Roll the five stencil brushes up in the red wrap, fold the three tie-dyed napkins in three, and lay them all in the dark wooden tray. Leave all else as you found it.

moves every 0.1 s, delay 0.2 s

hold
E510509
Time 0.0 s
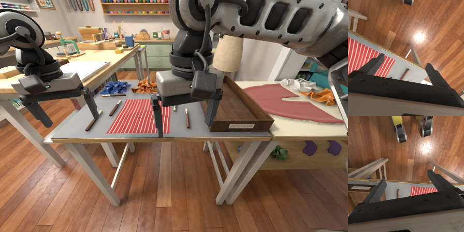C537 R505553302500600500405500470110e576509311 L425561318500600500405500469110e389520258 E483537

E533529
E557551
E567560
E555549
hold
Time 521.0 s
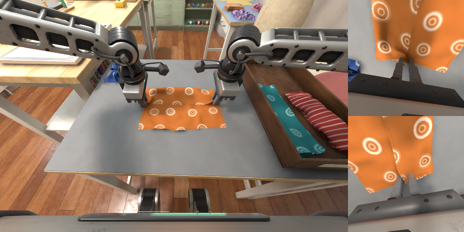C553 R538588330500599515501485599016e602526289 L471588327500599514498514401016e408508293 E500553

R499500495495500500500 L499500494495500500500
R500500494496500500503 L500499494495500500503
R500499493497500500500 L500499494497500500500
R500498493497500500503 L500498493498500500503
R500496492497500500500 L500496492498500500500
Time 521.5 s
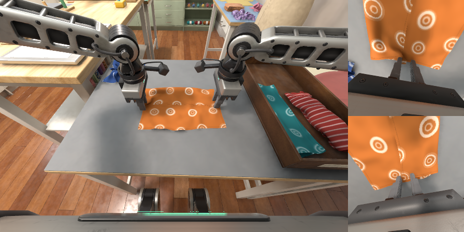C553 R537587327500600507501493600023e602526289 L471588324500600506498506400023e408509293 E500553

R500495491498500500503 L500495492498500500503
R500494489 L500494490
R500494488500499500503 L500493487499501500503e499493496
R500493485500498500500 L501493485500501500500
R500493484500498500503 L502493484500501500503
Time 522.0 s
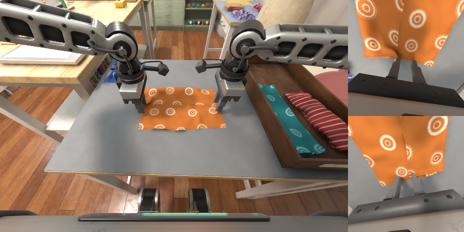C553 R537585321500600504501496600032e603525288 L471585319500600503498503400032e407507292 E500553

R500494484 L502494485
R500496485500499500500 L502496486
R500499486500499500500 L502499487501500500500
R500502487500498500500 L501502488501501500500
R501504488e502498497 L501504488
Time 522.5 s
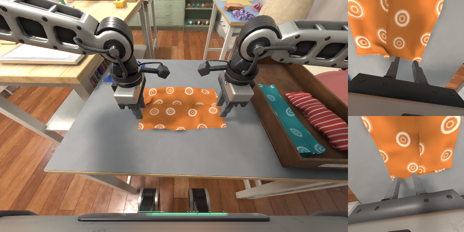C553 R537582313500600504498496600035e606524286 L472582310500600504497504400035e406504290 E500553

R501505489500499500500 L502505489499501500500
R500504491500498500500 L502505492
R500504494 L501504494
R500503496
hold
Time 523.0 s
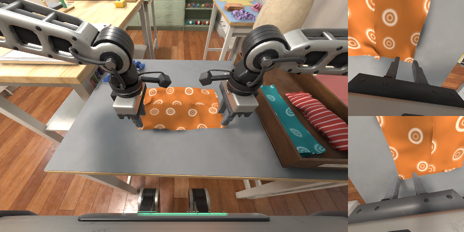C553 R538584307499600505495495600035e607524284 L473584305500600504495504400035e406505290 E500553

R500500500 L500500499
hold
L500500500
R500502500 L501502500
R500504500 L501504500
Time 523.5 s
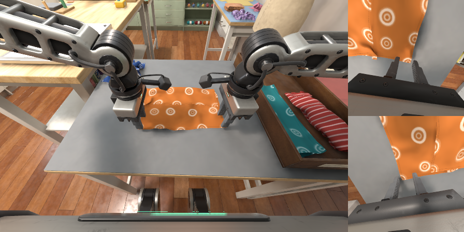C553 R538584306499600505495495600035e607524284 L473584304500600504495504400035e406505290 E500553

R500506500500500499500 L500506500
R500506500 L500507500501499500500
R500506499 L500507500
R500507499 L500506499
R500506500500501500500 L500505499
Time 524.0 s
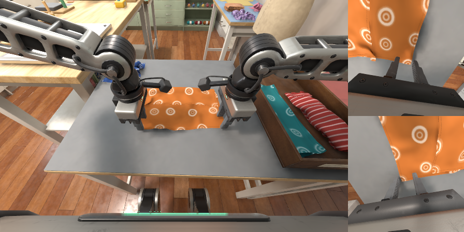C553 R538587306500600505495495600035e607525285 L473587304500600504496504400035e407506291 E500553

R500504500 L500504500
L500502500
hold
hold
R500501500 L500501500
